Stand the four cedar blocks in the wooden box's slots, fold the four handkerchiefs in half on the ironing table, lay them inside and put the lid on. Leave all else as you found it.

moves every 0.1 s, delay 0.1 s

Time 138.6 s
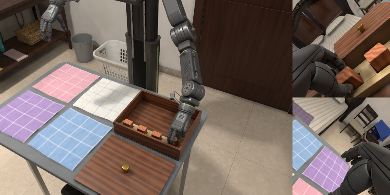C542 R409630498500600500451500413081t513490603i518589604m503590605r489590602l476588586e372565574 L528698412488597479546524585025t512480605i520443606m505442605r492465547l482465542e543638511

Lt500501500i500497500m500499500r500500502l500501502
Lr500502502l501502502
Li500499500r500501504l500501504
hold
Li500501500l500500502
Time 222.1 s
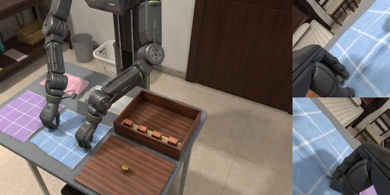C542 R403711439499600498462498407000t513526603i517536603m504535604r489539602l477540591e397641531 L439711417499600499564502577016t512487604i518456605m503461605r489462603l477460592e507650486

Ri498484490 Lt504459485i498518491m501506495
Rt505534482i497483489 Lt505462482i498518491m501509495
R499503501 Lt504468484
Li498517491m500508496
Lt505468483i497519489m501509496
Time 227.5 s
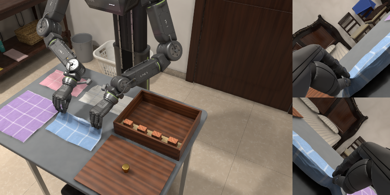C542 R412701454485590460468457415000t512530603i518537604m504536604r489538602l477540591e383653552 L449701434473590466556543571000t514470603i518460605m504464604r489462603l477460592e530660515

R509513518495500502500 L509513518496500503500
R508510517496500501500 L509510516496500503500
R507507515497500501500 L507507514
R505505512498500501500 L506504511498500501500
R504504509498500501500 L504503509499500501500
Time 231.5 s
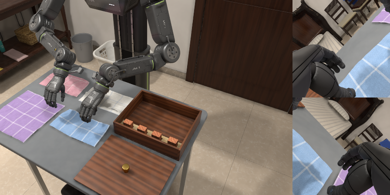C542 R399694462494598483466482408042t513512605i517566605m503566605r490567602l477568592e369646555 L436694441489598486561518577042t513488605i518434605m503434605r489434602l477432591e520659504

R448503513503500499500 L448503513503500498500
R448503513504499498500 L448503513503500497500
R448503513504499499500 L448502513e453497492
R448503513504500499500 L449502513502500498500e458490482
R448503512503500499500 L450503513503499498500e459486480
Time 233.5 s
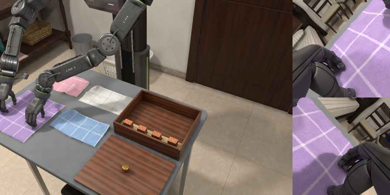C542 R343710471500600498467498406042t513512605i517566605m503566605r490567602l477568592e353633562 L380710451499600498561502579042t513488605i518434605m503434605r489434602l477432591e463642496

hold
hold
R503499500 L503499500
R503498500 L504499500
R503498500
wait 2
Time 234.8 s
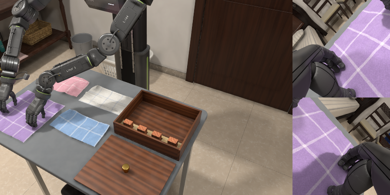C542 R343710471500600498467498406042t512512604i517566605m503566605r490567602l477568592e354634561 L381710451499600498561502579042t513488605i518434605m503434605r489434602l477432591e462642496

hold
L502503500
L502503500500500500500
hold
Rt501499500
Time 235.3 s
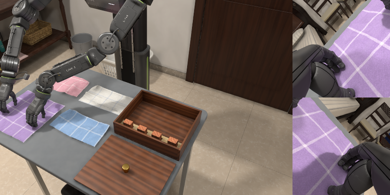C542 R343711471500600499467499406042t512512604i517566605m503566605r490567602l477568592e354634561 L381710451499600499561501579041t512488604i518434605m503434605r489434602l477432591e462641496

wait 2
Rt500504500i500496500m500496500r500496500l500496500 Lt501496500i500504500m500504500r500504500l500505500
Ri500495500m500495500r500495500l500495500 Lt500495500i500505500m500505500r500505500l500506500
Rt500505500i500495500m500495500r500495500l500495500 Li500505500m500505500r500505500l500506500
Ri500495500m500495500r500495500l500495500 Li500505500m500505500r500506500l500506500
R500503500i500495500m500495500r500495500l500495500 L501503499t500495500i500505500m500505500r500506500l500506500
Ri500495500m500495500r500496500l500495500 Li500505500m500505500r500506500l500505500
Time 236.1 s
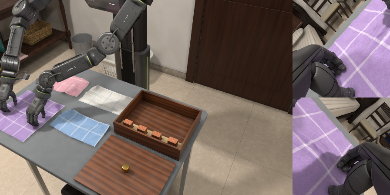C542 R344711471500600499467499406034t512514604i517560605m503560605r490560602l477561592e354634561 L381710451499600499561501579033t512487605i518441605m503441605r489441602l477440591e462641496

Rt501500500i500495500m500495500r500496500l500495500 Lt500494500i500505500m500505500r500506500l500505500
Ri500495500m500495500r500496500l500495500 Li500506500m500505500r500506500l500505500
Ri500495500m500495500r500496500l500495500 Lt501493500i500506500m500505500r500506500l500505500
Rt500501500i500494500m500495500r500496500l500495500 Lt501497500i500506500m500505500r500506500l500505500
Ri500494500m500495500r500496500l501495500 Li500507499m500505500r500506500l500505500
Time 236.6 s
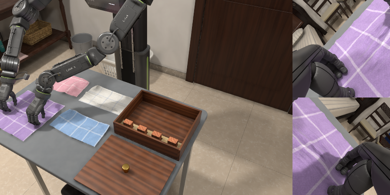C542 R343710471500600498467498406029t512512604i517554606m503553605r490553602l476553592e354634561 L381710451499600499561501579026t512486605i518447606m503449605r489450603l476448591e461641496

Ri500498499m500495500r500496500l501495500 Li500508499m500505500r500506500l501505500
Rm500495500r500496500l500495500 Li499503499m500505500r500506499l501505500
Rm500494500r500495500l500495500 Lm500505500r500506499l500505500
Rm500494500r500495500l500495500 L502502500m500505500r500505500l500505500
Ri500501500m500497500r500495500l500495500 Lm500506500l500505500
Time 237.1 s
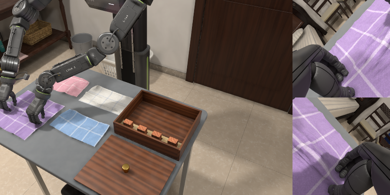C542 R343710471500600498467498406022t512514604i517552605m503544605r490546602l477545592e354634561 L381710451499600499561501579019t512486605i517452605m503457605r489460602l476457592e462641496

Rt501514499i500495499m500498499l501500500 L502503500t500493500r500501500l500503500
Rt503529493i500487496m500495497l500501500 Lt501476495i500509497m501504497
Rt505541484i499481492m501491495r500499500 Lt503462487i499517493m501507495
Rt504534484i499483493m501490495r500497500l500498500 Lt505457480i499520490m501509494
Rt503525487r500496500l500497500 Lt504470484i499515492m501508496
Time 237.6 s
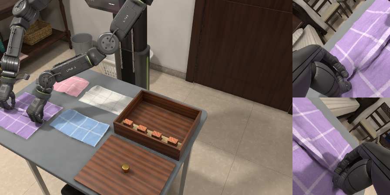C542 R343711471500600498467498406000t513532601i516543603m504540603r490542602l477544592e354634561 L381711451499600499561502579000t512469602i517459603m503463603r489461602l476460592e462642496

Ri501485493m500491496r500496500l500496500 L502503501i499516492m502508496r500501500
R501502501t504527485i500483492m501490496 Lt505471484i499517492m501509495
Rt504527485i500482492m501489496 Lt505471484i498519492
R501503501t504528485 Lt505471484i498519491
Rt504529484i499482491m501490495 Lt505470483i498520490
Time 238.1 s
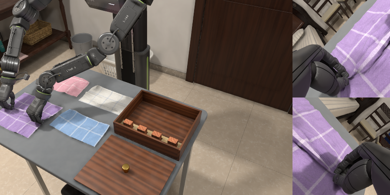C542 R343711471500600498467498406000t513532602i517542604m504537604r490538602l476540592e354634561 L381711451499600498561502579000t512463601i518461604m504466602r489462602l476460592e462642496

Ri499481491 L501502501t505476486m501506497
Rt504530483
R500500500 L501500500t505476486i497518490
Rt504531483i498480490 Lt506475485m501507496
hold
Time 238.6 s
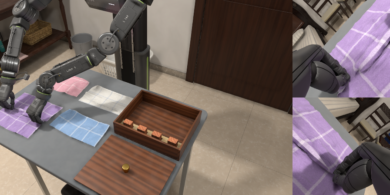C542 R343711471500600498467498406000t513532603i517541605m503537604r490538602l476540592e354634561 L381711450499600498561502579000t512461601i518462604m504465603r489462602l476460592e462642496

R501500501t504532482 L501499501i497518490
Ri497480489
hold
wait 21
L501497500
L501494500
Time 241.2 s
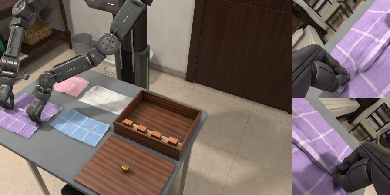C542 R343711471500600498467498406000t513533603i518540605m503537605r490538602l476540592e354634561 L381711450499600498561502579000t512459601i518462604m504464604r489462602l476460592e462642496

L502489500e505498493
L502488501e507498491
L502491501
hold
Lm501508495
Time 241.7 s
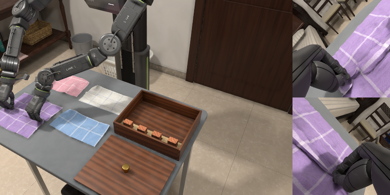C542 R343711471500600498467498406000t513533603i518540605m503537605r490538602l476540592e354634561 L381707450499600498561502579000t512459601i518462604m504464604r489462602l476460592e465642493

hold
Lt503487494i498509496m500500498r500496500l500497500
Lt502493496i499506498m500499499l501496500
Lt500499499i500502499m500497500
L501499500t499504500i499500500m500498501
Lt499507501i500498500m499497501r500499500
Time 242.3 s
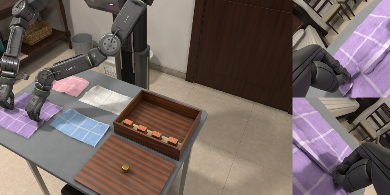C542 R343711471500600498467498406000t513533603i518540605m503537605r490538602l476540592e354634561 L381707450499600498561502579000t512460601i520461605m503462604r489459602l477456592e465642493

Lm499497502
hold
Lt499504501
Lm500498501
Li501497501
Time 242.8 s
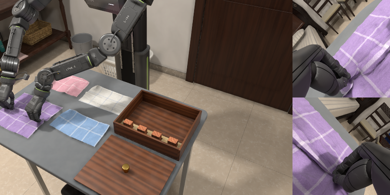C542 R343711471500600498467498406000t513533603i518540605m503537605r490538602l476540592e354634561 L381707450499600498561502579000t510466601i519462604m503459606r489458602l477456592e464642493

L501499502499500501500t500503501i501495502m500498500r500498500l499498500
L502498506t500510501i502488503m499489501r500492501l498491501
L503497507498500502500t500516501i501480503m500486500r500482501l499487501e507503498
Lt501516501i501481502m501485500r500486500l500486500e505501497
Lt501510501i500484500m501488499r501493499
Li499490498r500494499l501493499
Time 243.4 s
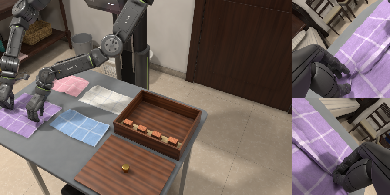C542 R343711471500600498467498406000t513533603i518541605m503537605r490538602l476540592e354634561 L381706452497600496561505579026t511482603i520444608m503444606r489442603l476442592e467643493

Lt501501501m500496500l501495499
Li499498498
hold
Lt501499501i499500500
Li499500500
hold
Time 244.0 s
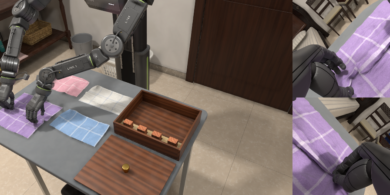C542 R343711471500600498467498406000t513533603i518541605m503537605r490538602l476540592e354634561 L381706452497600496561505579034t512484605i518437606m503438606r489437602l477436591e467643493

L501501501
L501504501
L501506501e495496499
L502507500e495495498
L502505500e496495497
L502504500e496496498
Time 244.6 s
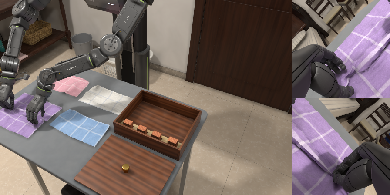C542 R343711471500600498467498406000t513533603i518541605m503537605r490538602l476540592e354634561 L381709452497600496561505579034t512484605i518437606m503438606r489437602l477436591e466642492

hold
hold
hold
hold
L501501500
L501502500
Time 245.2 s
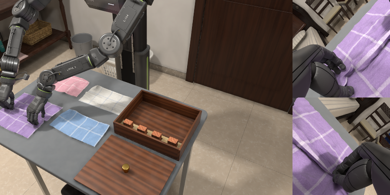C542 R343711471500600498467498406000t513533603i518541605m503537605r490538602l476540592e354634561 L381710452497600496561505579034t512484605i518437606m503438606r489437602l477436591e465641492

L501503500
L502503501
L502503501
hold
Lt501500500
L502502500500500500500
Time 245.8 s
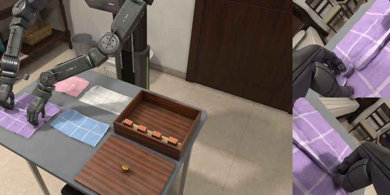C542 R343711471500600498467498406000t513533603i518541605m503537605r490538602l476540592e354634561 L381710452497600497561504579033t512483604i518437606m503438606r489437602l477436591e465641493

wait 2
Lt501498500i500504500m500503500r500502500l500504500
Lt500495500i500506500m500506500r500505500l500506500
Li500506500l500506500
Li500506500m500506500r500505500l500505500
Lt501494500i500506500m500506500r500505500l500505500
